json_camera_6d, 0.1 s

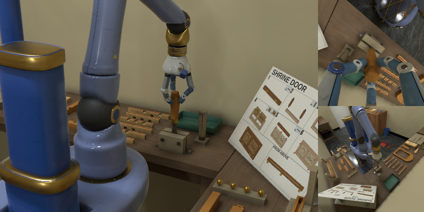R 55 -24 1476, -1 92 39, -95 -14 30, 24, tips 0 -18 146, 17 10 146, -19 12 146. Base. Camera 723, 1 -92 -38
{"arm": {"position": [0.055, -0.024, 1.476], "rotation": [-0.327, 0.367, -0.871, -0.945, -0.141, 0.295], "gripper": 0.024, "thumb": [0.000, -0.018, 0.146], "index": [0.017, 0.010, 0.146], "middle": [-0.019, 0.012, 0.146]}, "base": [0.000, 0.000, 0.000]}

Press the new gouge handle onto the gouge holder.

{"arm": {"position": [0.054, -0.024, 1.476], "rotation": [-0.327, 0.364, -0.872, -0.945, -0.141, 0.295], "gripper": 0.010, "thumb": [0.000, 0.005, 0.133], "index": [-0.014, -0.007, 0.125], "middle": [0.011, -0.005, 0.126]}, "base": [0.000, 0.000, 0.000]}
